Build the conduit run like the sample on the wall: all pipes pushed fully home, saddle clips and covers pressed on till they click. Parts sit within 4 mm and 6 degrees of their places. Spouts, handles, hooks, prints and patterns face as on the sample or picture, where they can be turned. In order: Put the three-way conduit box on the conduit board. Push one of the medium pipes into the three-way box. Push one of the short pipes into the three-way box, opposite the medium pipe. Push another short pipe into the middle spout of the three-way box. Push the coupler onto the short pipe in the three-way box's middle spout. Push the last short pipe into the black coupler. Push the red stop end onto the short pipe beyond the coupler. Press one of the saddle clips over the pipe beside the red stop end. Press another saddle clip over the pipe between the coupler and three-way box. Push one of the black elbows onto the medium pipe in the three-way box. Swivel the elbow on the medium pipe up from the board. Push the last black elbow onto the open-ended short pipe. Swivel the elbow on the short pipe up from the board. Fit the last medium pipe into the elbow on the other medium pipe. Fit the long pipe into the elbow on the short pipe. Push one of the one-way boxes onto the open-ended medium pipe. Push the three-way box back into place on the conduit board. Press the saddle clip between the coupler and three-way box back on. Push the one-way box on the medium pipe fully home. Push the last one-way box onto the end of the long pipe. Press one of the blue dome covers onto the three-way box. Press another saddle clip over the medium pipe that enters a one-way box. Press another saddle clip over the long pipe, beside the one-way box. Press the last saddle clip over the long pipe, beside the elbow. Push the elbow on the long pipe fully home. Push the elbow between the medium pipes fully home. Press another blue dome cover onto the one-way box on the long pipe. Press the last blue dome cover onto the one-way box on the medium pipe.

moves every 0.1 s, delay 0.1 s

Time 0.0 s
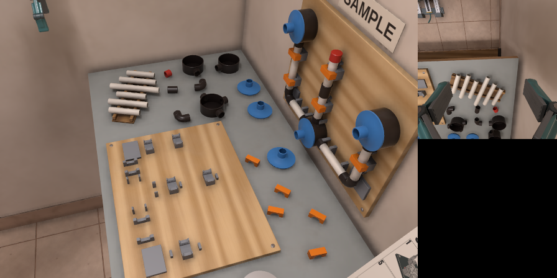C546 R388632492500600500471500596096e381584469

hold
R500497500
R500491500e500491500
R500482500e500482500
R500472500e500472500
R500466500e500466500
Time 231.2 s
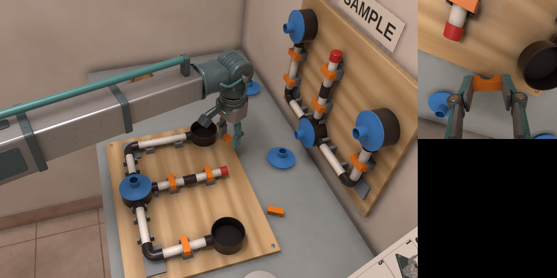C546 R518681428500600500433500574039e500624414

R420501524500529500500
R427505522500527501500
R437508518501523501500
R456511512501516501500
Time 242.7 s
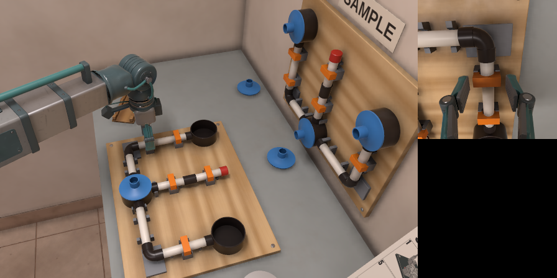C546 R464688431501600500470500595052e446629413

R500493500
R500486499500502500500
R497482497499510500500
R494482495498522499486
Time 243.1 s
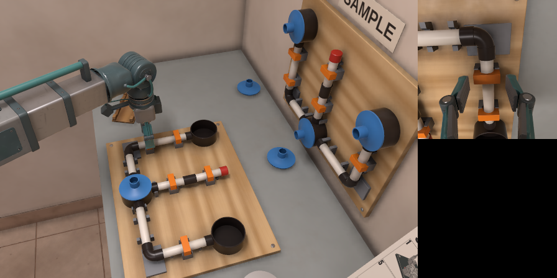C546 R464685431501600500471500596052e446627413

R489486491497536498500
R486490489496548497500
R484495486495555497500
R483498486495559496500
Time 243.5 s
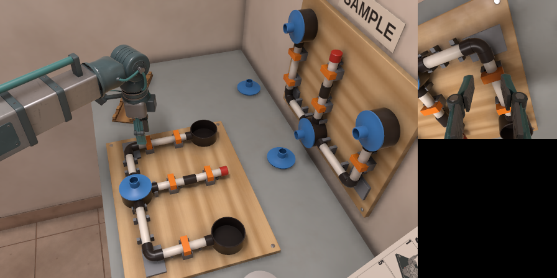C546 R461681429502600497510503599038e443623412

R483500486496560494500
R482501486496560493500
R483503487496557492500
R485506488497553493500
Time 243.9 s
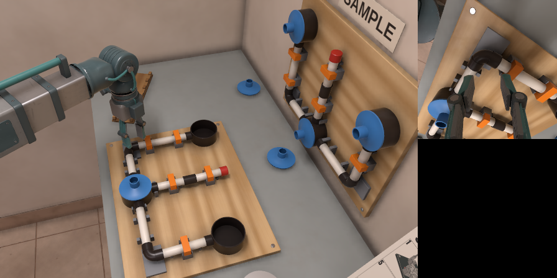C546 R455681424504599490569505573038e437623411

R488509491498541494500
R492510493499529496500
R495507496499516497500
R498504498
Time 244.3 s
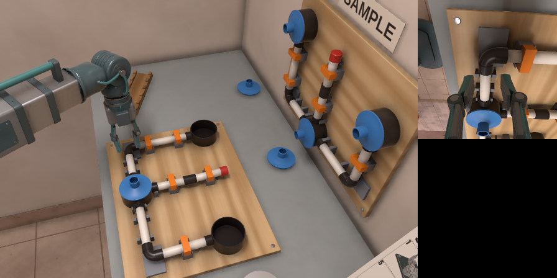C546 R452683421505599486593501536038e433625410

hold
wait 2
R500504500
R500509500499499500500
R500516501
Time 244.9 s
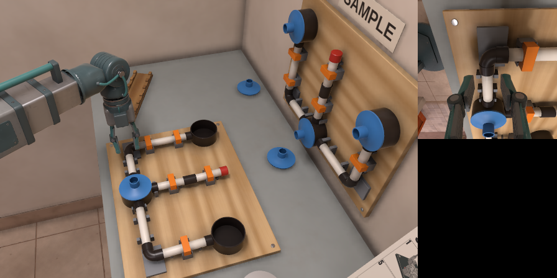C546 R451684421505599485595500532038e432626410

R501519501499499500500
R501518501
R500515500
R500509500
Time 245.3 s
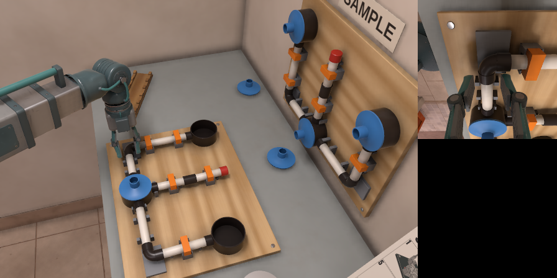C546 R451689421505599484594500533038e432631411

hold
hold
R500501500500500500475
hold
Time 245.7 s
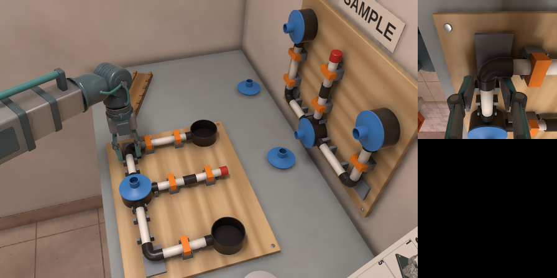C546 R451692421505599484594500533038e432632411

hold
hold
hold
hold
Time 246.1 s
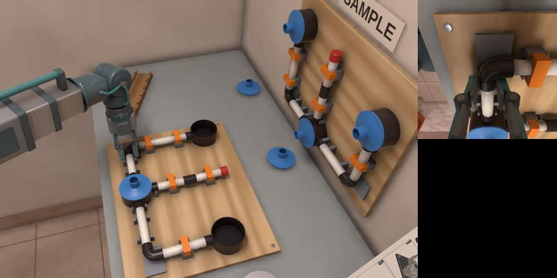C546 R451692421505599484594500533025e432633411

R500500500499500500500
R500500500497502500500
R501499499494503500500
R501500497
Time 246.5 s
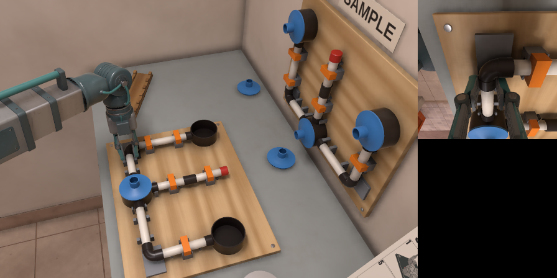C546 R451692421505598483595501532024e432633411

R502500495496502500500
R502500493
R502500492
R502500492
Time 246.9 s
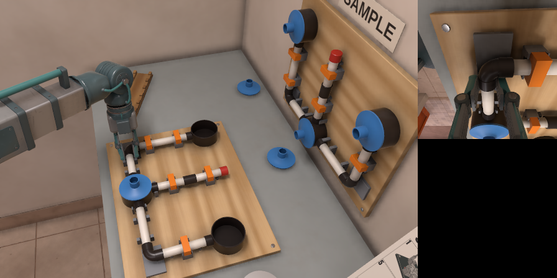C546 R451692421505598479595502530024e433633413

hold
hold
R501500496
R500500499
R499500501
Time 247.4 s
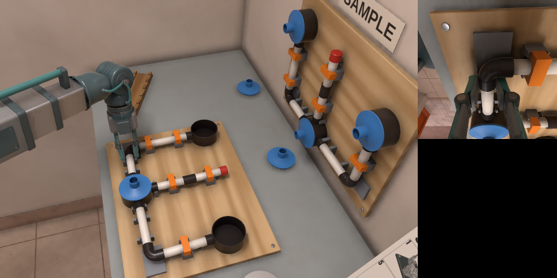C546 R452691421505598480595502530024e433633413

R499500503
hold
R499500502499500500510
hold
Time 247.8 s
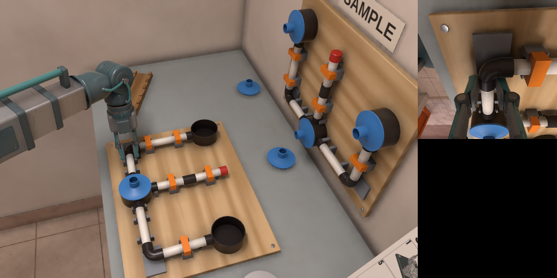C546 R452692421505598478596501529024e433633414

hold
hold
hold
hold
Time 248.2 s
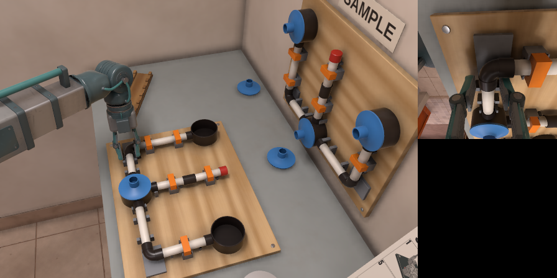C546 R451691421505597478595502530034e433633414

R500498500
R500491500
R501482499
R503469492501500501500
R506460481502501502500
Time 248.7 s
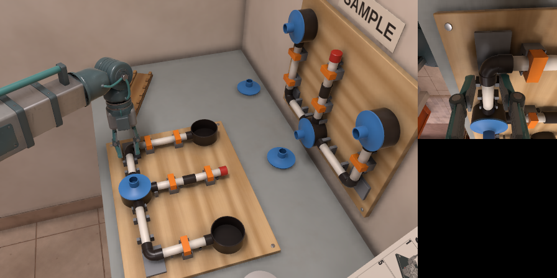C546 R451688421505597478595502530034e433631414

R512461460503501504500
R517468440504501505500
R522481425505501506500
R524490418505501507500
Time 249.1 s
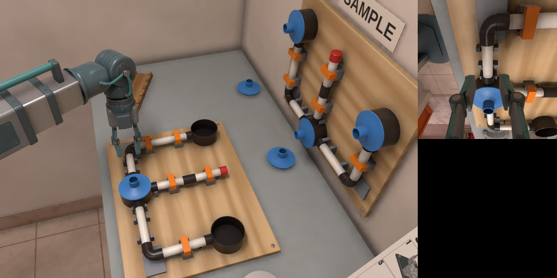C546 R455677408501598481596505529034e436621404

R524496415506501507500
R524499415505501507500
R524502414505501507500
R525505415505501507500
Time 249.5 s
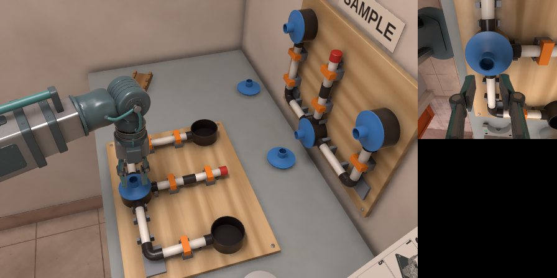C546 R464675382492599488595511529034e445619379

R524512420505501506500
R521520428504501506500
R515524448503501504500
R510525468
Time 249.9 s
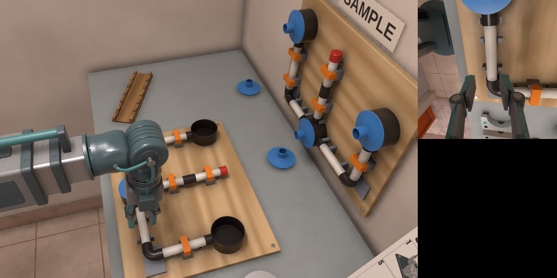C546 R472679357485599494595516528034e455621355

R505518485500500501500
hold
hold
hold
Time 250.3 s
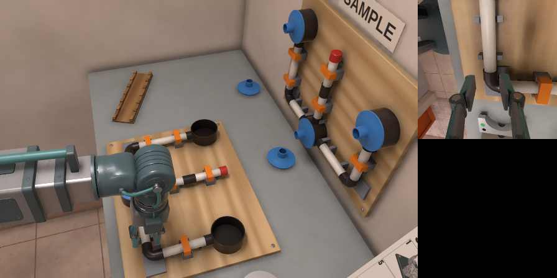C546 R473684351483598495594518528034e459626348

hold
R500504500
R500509501501500500500
R500515501502500500500
R500519501503500500500
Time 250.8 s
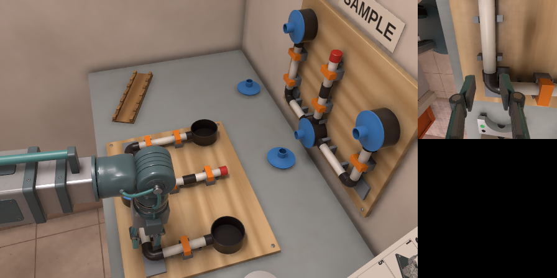C546 R473686351483598495594517528034e459627348

R499518501
R499515501
hold
R500505500
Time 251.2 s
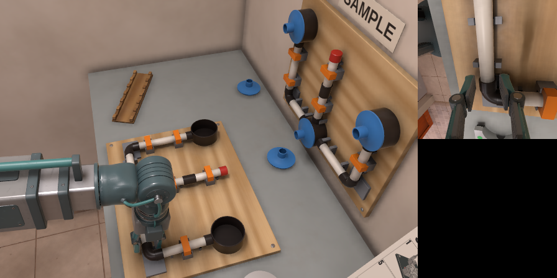C546 R473691351483599497594517529034e459632347

hold
R500500500500500500479
R500500500
hold
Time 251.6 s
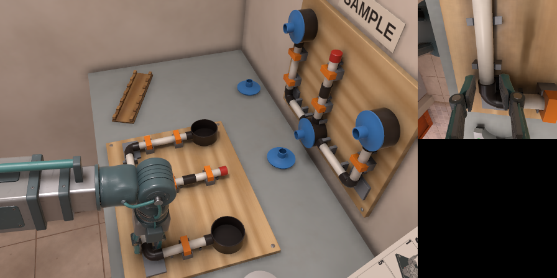C546 R473692351483599497594517529034e459633347

hold
hold
hold
hold
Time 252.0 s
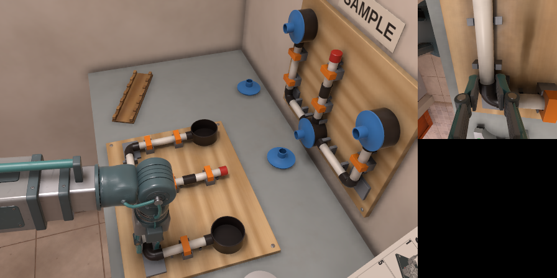C546 R473692351483599497594517529024e459632347

R500500501498499501500
R499501502497499502500
R499501504
R498501506
R498501508
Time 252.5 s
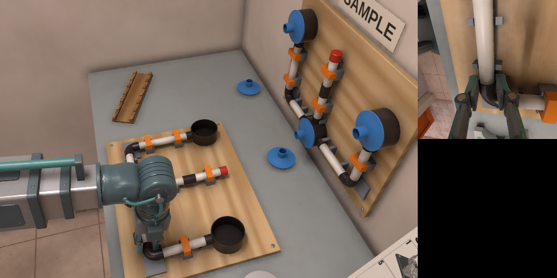C546 R473692352482598495594519529024e459633349

R498501508
R498501508
hold
hold
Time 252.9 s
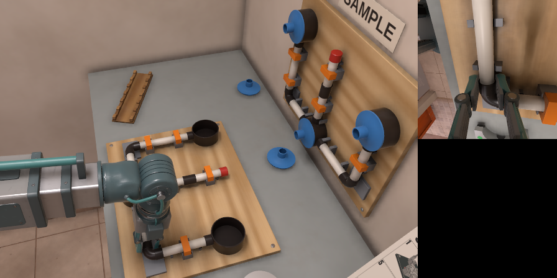C546 R473692352482598493594519529024e459633350

R499501504
R500500501
R500500499
R501500498
hold
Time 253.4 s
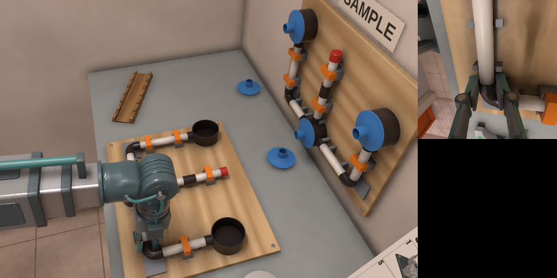C546 R473692352481598494594520529024e459633350

R501500498500500500510
hold
hold
hold
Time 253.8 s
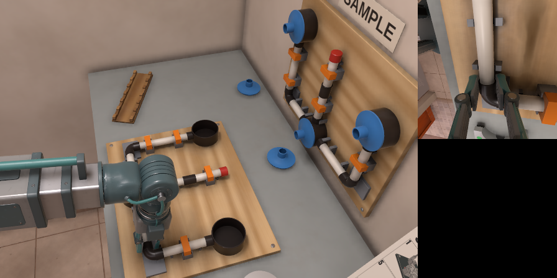C546 R473692352481598494594520529025e460633349

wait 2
R499499500
R499492500
R500483501
R502476503500499500500
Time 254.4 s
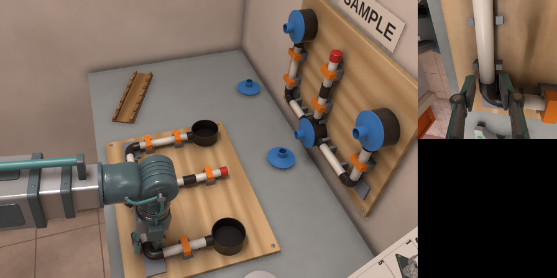C546 R473691351481598494594520529034e460632349

R504474509501497499500
R511478524502493499500
R519484541503488498500
R528490560504483498500
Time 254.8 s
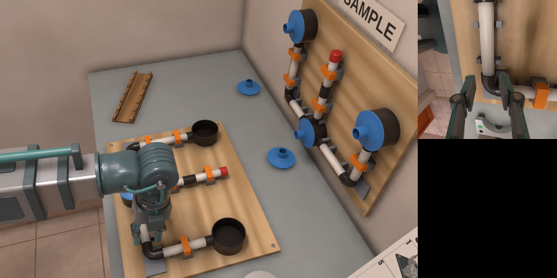C546 R474684354482598495593518531034e460626351

R533495572504479497500
R536497578505477497500
R537499581505477496508
R537500581505477496500
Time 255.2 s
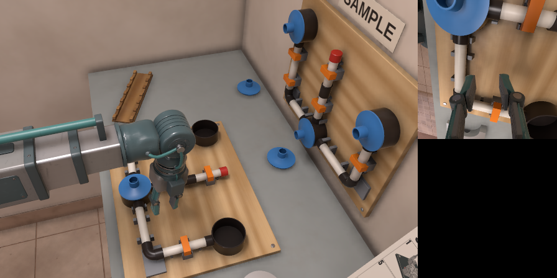C546 R483681375486599495585515551034e468624368

R537500582504477496500
R537500581504476496500
R538500581504476496500
R537500581504476496500
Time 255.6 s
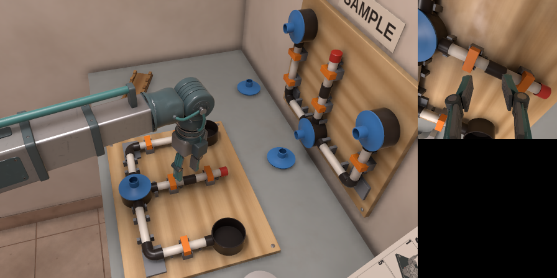C546 R495681401491600497570509571042e478623391

R537500581503477496500
R537500581503477496500
R537501581503477496500
R537501581502476495500
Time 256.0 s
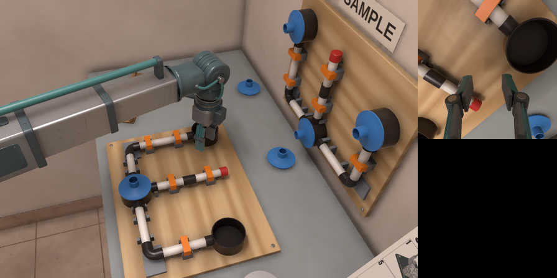C546 R506681427496600498549504587042e488623414

R538500581502476495500
R537500581502476495500
R537500581502476495500
R537500581501477495500
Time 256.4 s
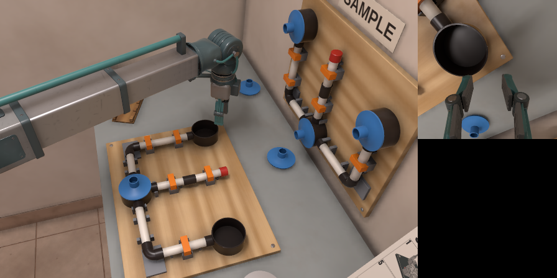C546 R518681453501600500524500597042e498624437

R537500581500477495500
R538500581500477495500
R537502581500476495500
R535505577500477495500
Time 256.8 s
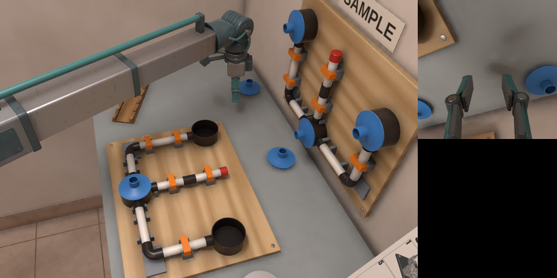C546 R529681479506600501498499600042e507624462

R532509571500479495500
R524512554500485496500
R517514536500490497500
R508511518
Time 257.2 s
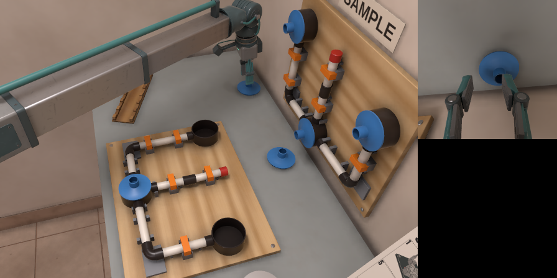C546 R539683503511599503475500597042e516626483

hold
hold
hold
R500503500
R500508500
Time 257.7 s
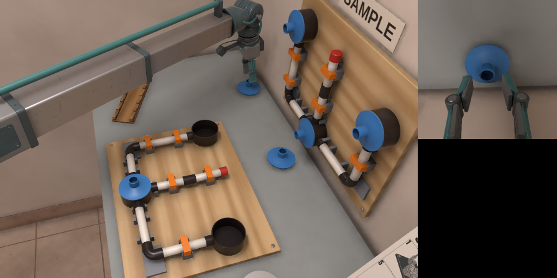C546 R541686507512599503471500596042e517629487

R501514500
R501518500
R501518500
R500515499
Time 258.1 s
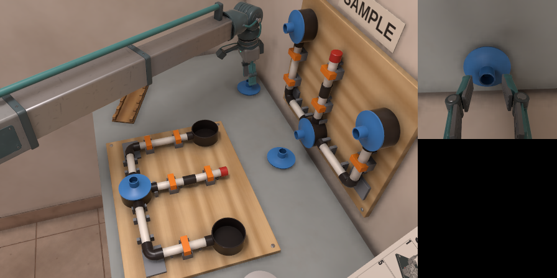C546 R541690507512599504471500596042e517632487

hold
hold
R500501500
R500500500500499500471
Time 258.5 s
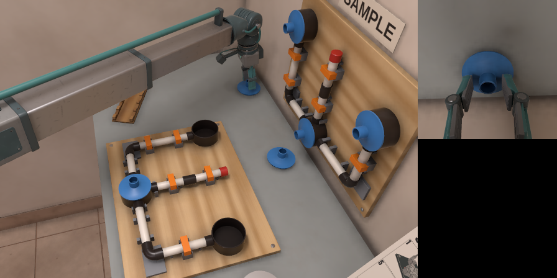C546 R541693507512599503471500596042e517635487

hold
hold
hold
hold
hold
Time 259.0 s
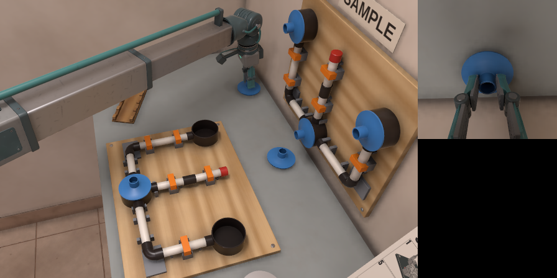C546 R541693507512599504470500595024e517635487

hold
hold
R500494500
R498488498
R491482487
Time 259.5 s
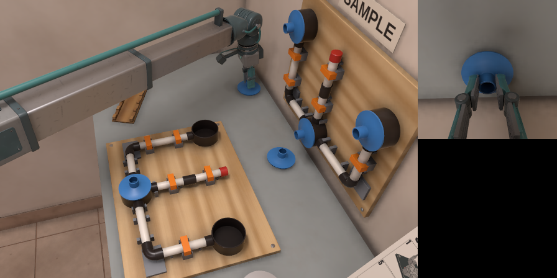C546 R541693507512599504470500595023e517635487

R482479472
R472479454
R464479440
R458480432
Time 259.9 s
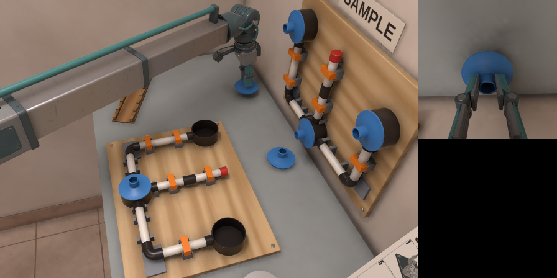C546 R537687500512599504470500595023e513629480

R456482428
R455483427
R455485427
R455485427
